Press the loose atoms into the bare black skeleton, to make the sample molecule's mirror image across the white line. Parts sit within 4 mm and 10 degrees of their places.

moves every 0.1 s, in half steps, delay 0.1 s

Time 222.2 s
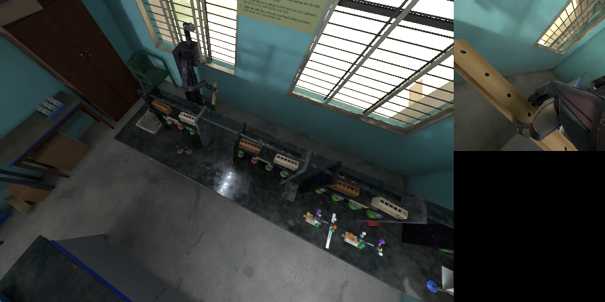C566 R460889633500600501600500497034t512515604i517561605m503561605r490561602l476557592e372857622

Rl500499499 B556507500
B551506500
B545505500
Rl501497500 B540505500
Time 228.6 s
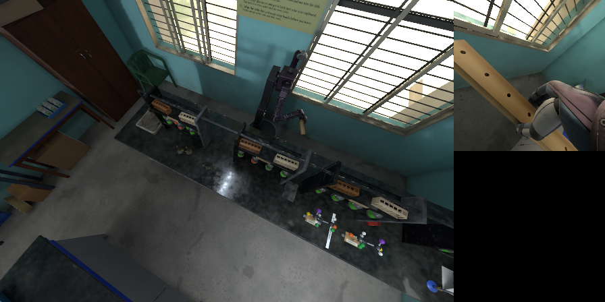C566 R726889517500600501600500497034t512515604i517561605m503561605r490561602l476557591e638857506

B542500500
B546500500
B550500500
B553500500
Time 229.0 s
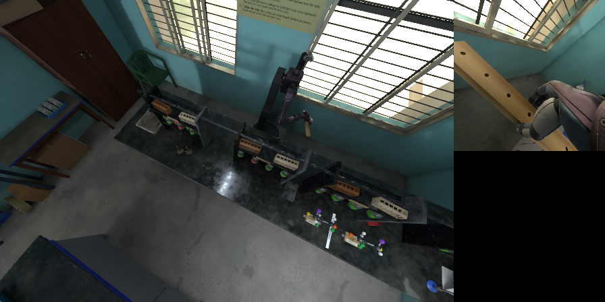C566 R741889510500600501600500497034t512515604i517561605m503561605r490561602l477557591e653857500

B557500500
B561500500
B564500501
B567500501
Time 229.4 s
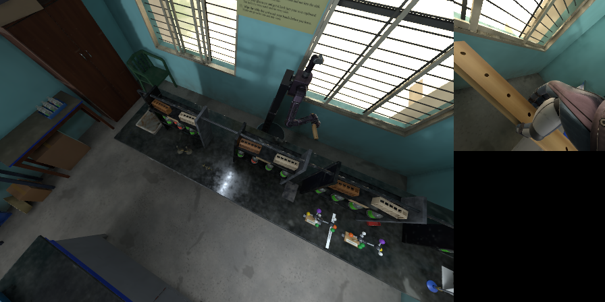C566 R762889500500600501600500497034t512515604i517561605m503561605r490561602l477557591e674857490

B569500500
B571500500
Rt502536487m501488496l500498500 B573500500
B575500500
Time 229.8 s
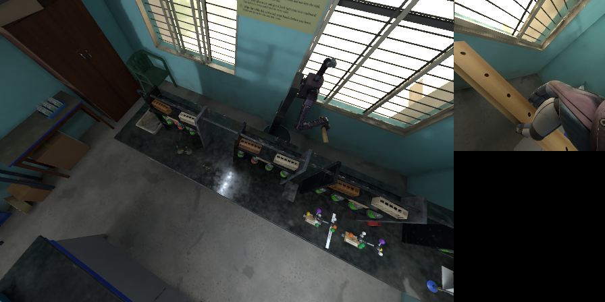C566 R788889488500600501600500497034t512515604i517561605m503561605r490561602l477557591e700857478

B577500500
B577500500
B577500500
B579500500
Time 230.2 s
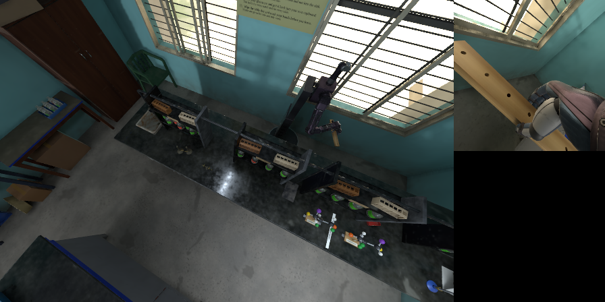C566 R816889475500600501600500497034t512515604i517561605m503561605r490561602l477557591e728857465

B578500501
Rl499498500 B578500501
B577500500
B577500500
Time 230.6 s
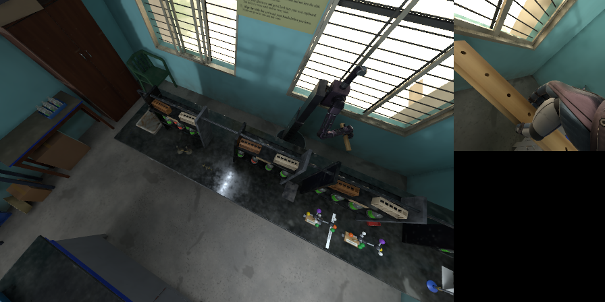C566 R845889462500600501600500497034t512515604i517561605m503561605r490561602l477557591e757857452

B574500500
B573500500
B570500500
B569500500
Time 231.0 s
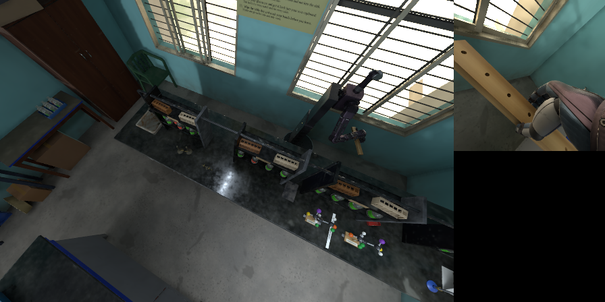C566 R873889449500600501600500497034t513515604i517561605m503561605r490561602l477556591e785857439

B565500500
B562500500
B559500500
B556500500
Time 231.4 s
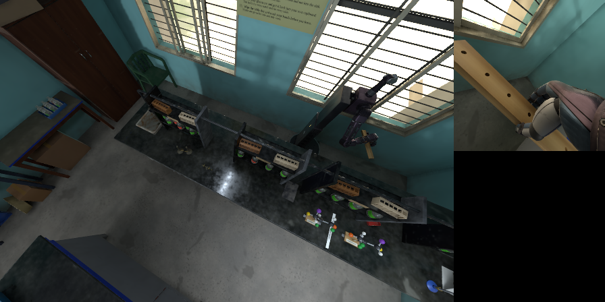C566 R898889438500600501600500497034t513515604i517561605m503561605r490561602l477556591e810857428

B551500500
B548500501
B544500500
B539500500
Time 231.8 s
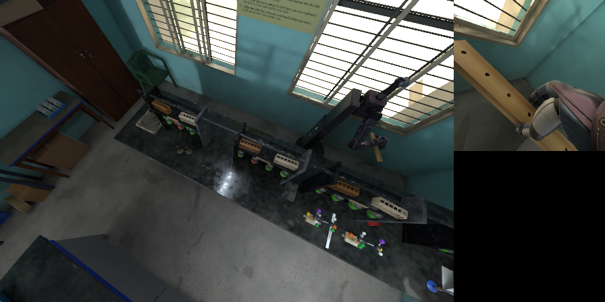C566 R918889429500600501600500497034t513515604i517561605m503561605r490561602l477556591e830857419

B535500500
B530500500
B525500500
B520500500
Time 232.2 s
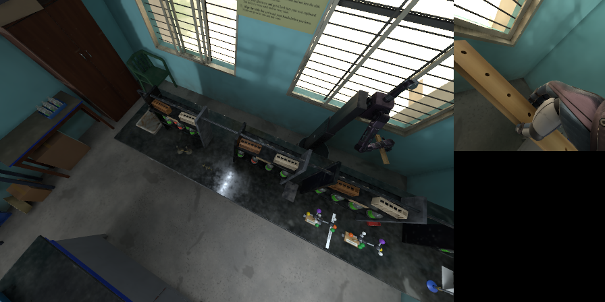C566 R931889423500600501600500497034t513515604i517561605m503561605r490561602l477556591e843857413

B515500500
B510500500
hold
hold
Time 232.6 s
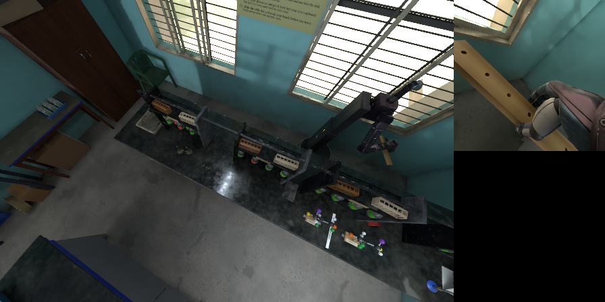C566 R937889420500600501600500497034t513515604i517561605m503561605r490561602l477556591e849857410

hold
B502500499
Rt501536487i500481495l498498500 B509500493
B520500484
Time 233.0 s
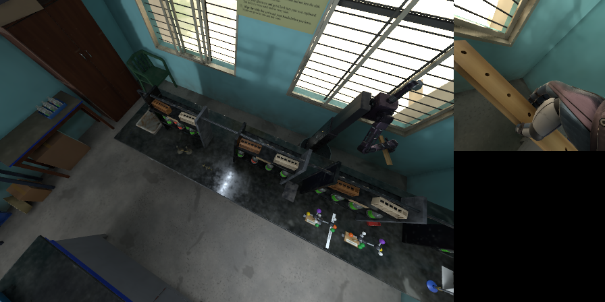C566 R937889420500600501600500497034t513515604i517561605m503561605r490561602l477556591e849857410

B532499473
Rl500499500 B543499465
B553498457
B560497452
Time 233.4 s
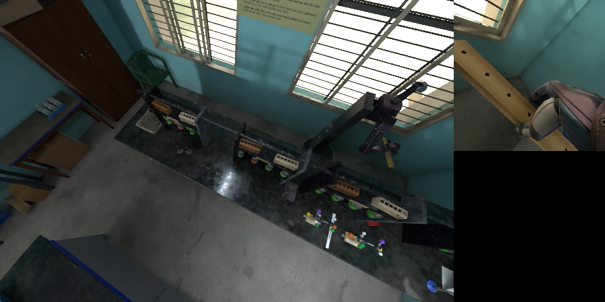C566 R942889410500600500600500490034t512515604i518561605m503561605r490561602l475557592e854857406

B565497447
B567497445
B567497445
B565496446
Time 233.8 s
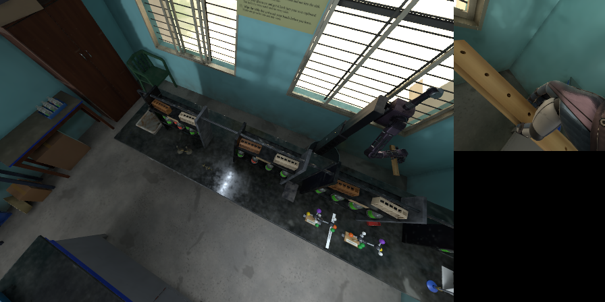C566 R951889387500600501597500476034t512515604i518561605m503561605r490561602l476557592e863857396

B559497451
B553498456
B545499463
Rt500536487l501498499 B535499471
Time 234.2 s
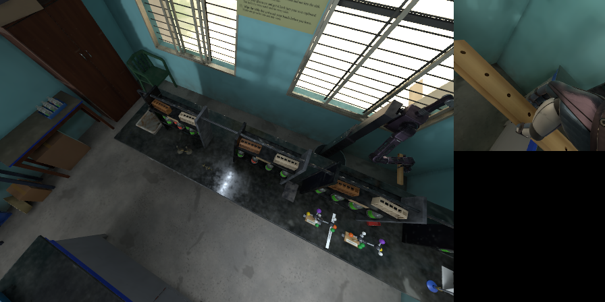C566 R956890364500600501593501462034t512515604i518561605m503561605r490561602l476557592e869857385

B523499481
B510500492
B503501494
B502502489
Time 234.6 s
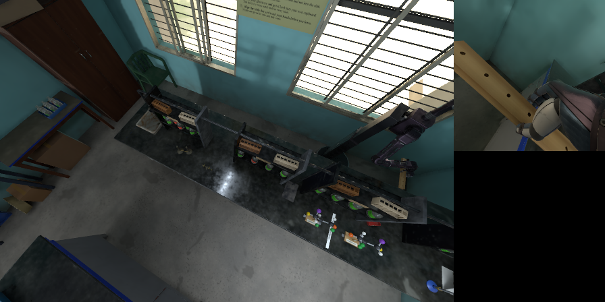C566 R957890353500600501590501457034t512515604i518561605m503561605r490561602l476557591e872857380

Rl502497500 B504503478
B507505468
B509507458
B511508450
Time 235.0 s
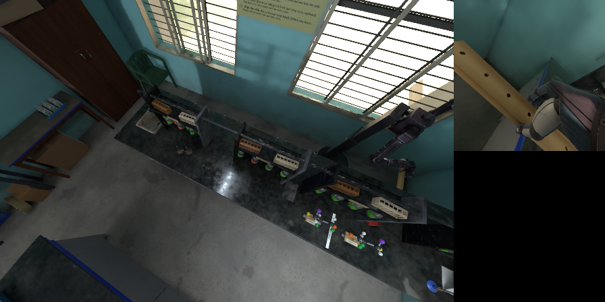C566 R953889352500600501588500452034t512515604i518561606m503561605r490561602l476557591e870857383

B512509443
B514511435
B516511429
B517512423
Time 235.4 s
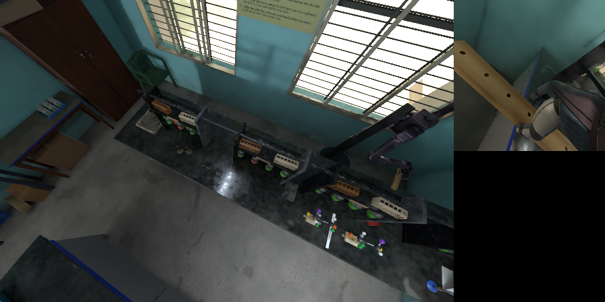C566 R943889348500600501580500441034t512515604i518561606m503561605r490561602l476557591e865857391

B518512419
B518513416
B519513415
B519513413
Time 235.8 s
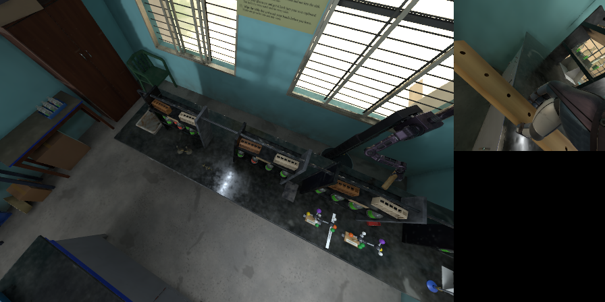C566 R925889343500600501563500422034t512515604i518561606m503561605r490561602l476557591e859857403

B519513415
B519513415
B518513419
B517512423
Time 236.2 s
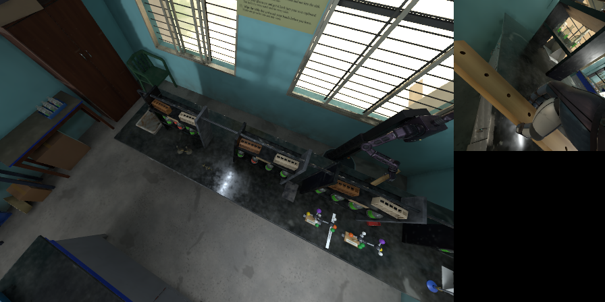C566 R906889343501600500542500409034t512515604i518561606m503561605r490561602l476557591e857857417

B516511427
B515510434
B513509440
B511508448
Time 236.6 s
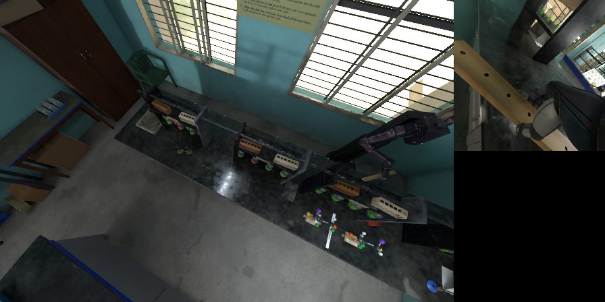C566 R890889347501600500523500403034t512515604i518561606m503561605r490561602l476557591e857857429

B509507458
B507506467
B505504476
B503502485
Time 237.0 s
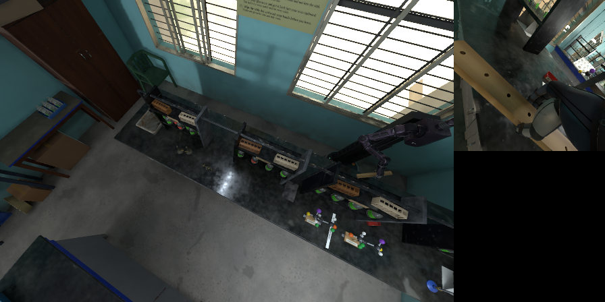C566 R881889350501600500510500400034t512515604i518561606m503561605r490561602l476557591e859857436

hold
hold
hold
hold
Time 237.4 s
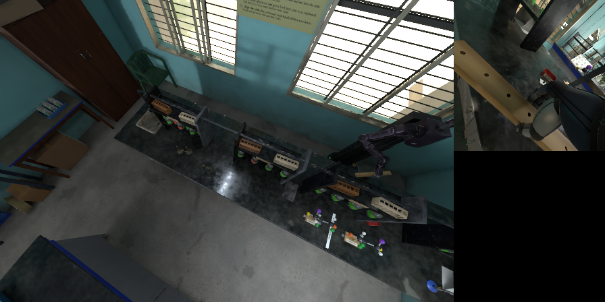C566 R879889351501600500507500400034t512515604i518561606m503561605r490561602l476557591e859857438

R500498500500506500500
R494498503500512500500
R487500506500518500500
R483500510500520502500
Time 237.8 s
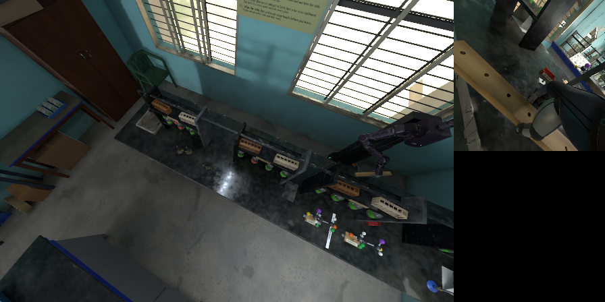C566 R878889352501600500504500400034t512515604i518561606m503561605r490561602l476557591e860858438

R476502511500524502500
R470502514500526500500
R461504517500528500500
R455506520500530502500
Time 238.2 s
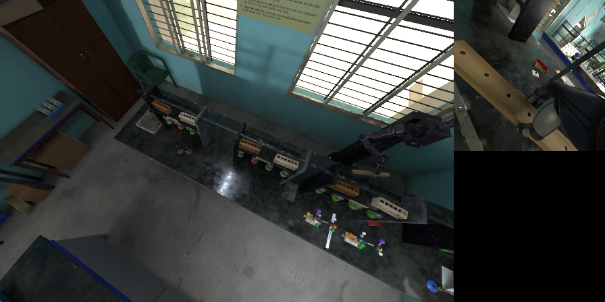C566 R873890354501600500488500401034t512515604i518561606m503561605r490561602l476557591e862859442

R445508523502534502500
R436512528502536502500
R427516531500532500500
R425520533500528502500
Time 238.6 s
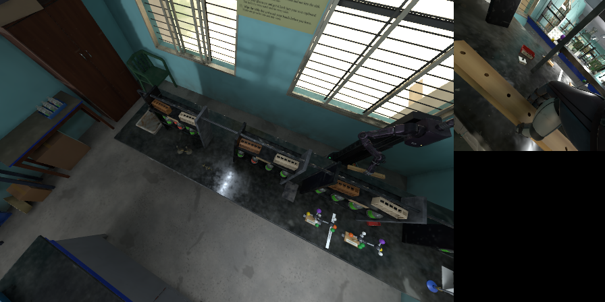C566 R862892359500600501466501406034t512515604i518561606m503561605r490561602l476557591e863858447

R427526531500518502500
R434534528
R442540525
R451544522
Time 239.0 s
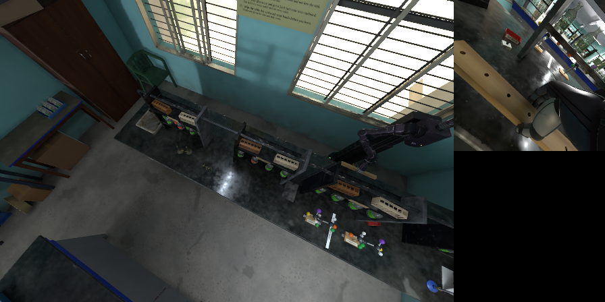C566 R848897365500600500454500411034t512515604i518561606m503561605r490561602l476557591e862856453

R464546515500500500500
R474548513
R483546508
R489544505
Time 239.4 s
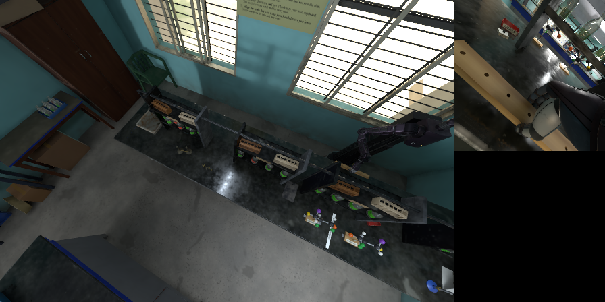C566 R839907368500600500454500411034t512515604i518561606m503561605r490561602l476557591e861854455

R496538501
R500534500
R502528500
R502522500
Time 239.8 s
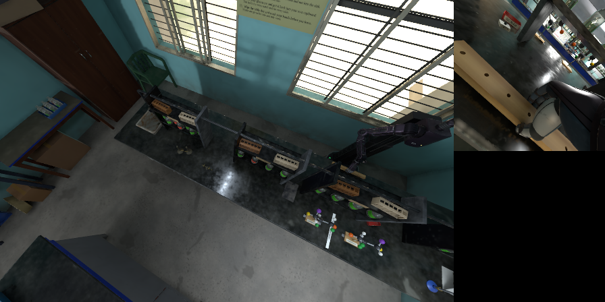C566 R838915369500600500454500411034t512515604i518561606m503561605r490561602l476557591e863856454

R502516500
R502512498
hold
hold
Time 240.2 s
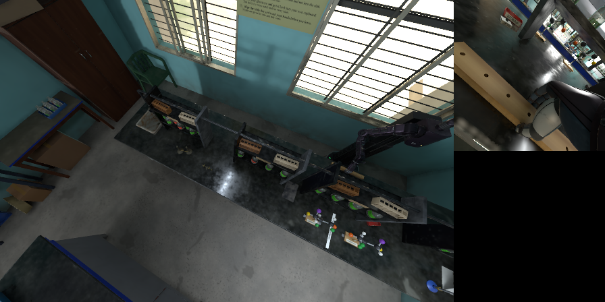C566 R837918369500600500454500411034t512514604i518561606m503561605r490561602l477556591e864857453

R502502500
R502500500t500528492i500486496m501491497r500497500l502498500
Rt500510499i500495499m500497499r500499500l501499500
Rt500499500i500501500m500501500r500501500l500501500
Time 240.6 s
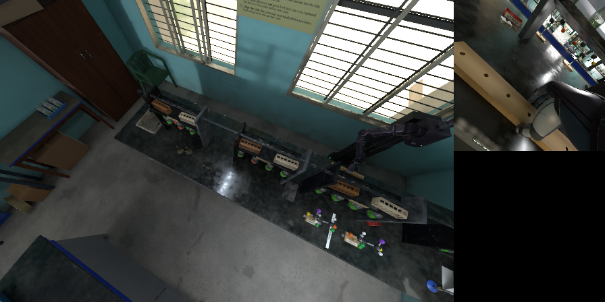C566 R837918369499600500454500411034t512514605i518561606m503561605r490561602l477556591e864857453

Rt500497500i500503500m500503500r500503500l500504500
Rt500496499i500505500m500505500r500505500l500505500
Rt500486498i500516499m500517499r500514500l500521500
Rt500487499i500516499r500514500l499524497
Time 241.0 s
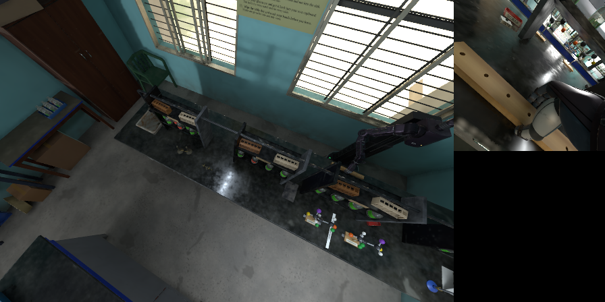C566 R838918369500600500454500411040t513511605i518564606m503564606r490564602l477559591e864857453

Rt500491500i500510500m500510500l500516498
Rt500498501l501504499
Rl501499500
R502494498t500502500
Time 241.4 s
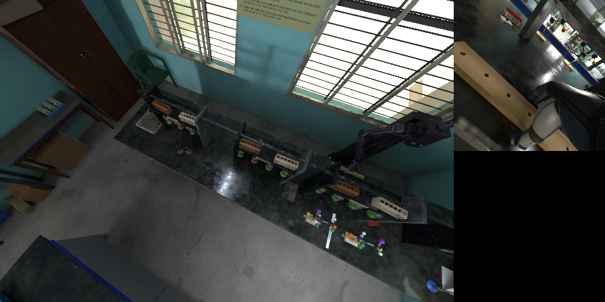C566 R838919369500600500454500411066t513499604i518578605m503578605r490577602l476580590e864857453

R502478498
R502458500t500501500
R502440498
R500428498
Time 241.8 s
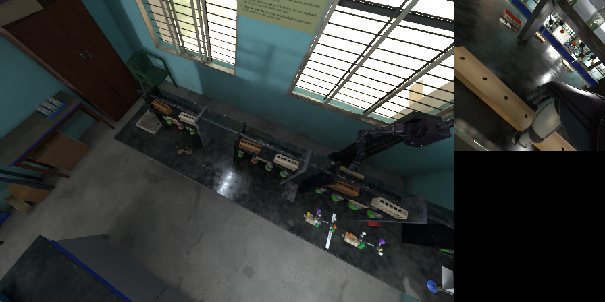C566 R838915369500600500454500411064t513501604i518578606m503578606r490578602l477576591e863856454

R500424498
R500422500
R502424498
R502426498
